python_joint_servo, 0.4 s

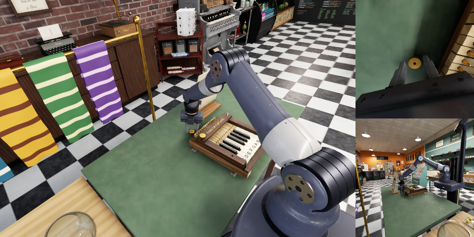R joints 21 71 57 1 52 38, 602 -207 22, 0 1 -100, -86 -51 0, 40. Torso joints 575. Base. Camera 100 379 712, 57 -55 -61, -73 -68 -6
arm.servo_j([0.369, 1.239, 0.996, 0.009, 0.910, 0.661])
arm.gripper.move(0.040)
torso.move(0.575)
base.move(0.000, 0.000, 0.000)

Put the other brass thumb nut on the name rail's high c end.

arm.servo_j([0.366, 1.255, 0.997, 0.005, 0.888, 0.666])
arm.gripper.move(0.015)
